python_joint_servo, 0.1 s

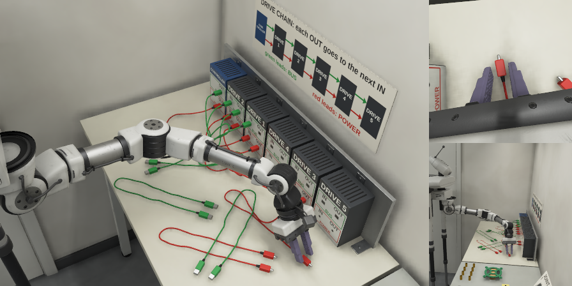R joints -18 81 87 73 -93 -62 25, 855 -305 26, 12 -49 -86, -97 -24 0, 27. Torso joints 616. Base. Camera 337 -820 1053, 32 66 -68, 90 -43 1
arm.servo_j([-0.315, 1.419, 1.522, 1.266, -1.630, -1.082, 0.433])
arm.gripper.move(0.027)
torso.move(0.616)
base.move(0.000, 0.000, 0.000)

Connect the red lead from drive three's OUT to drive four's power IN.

arm.servo_j([-0.313, 1.411, 1.526, 1.264, -1.621, -1.075, 0.432])
